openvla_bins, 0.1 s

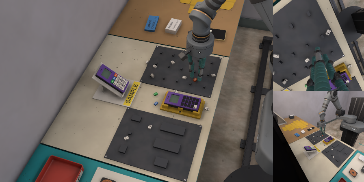R 248 -66 1368, 7 66 75, 98 8 -16, 25. Camera 1830, -7 -65 -76

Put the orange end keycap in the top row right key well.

128 128 128 128 128 128 50
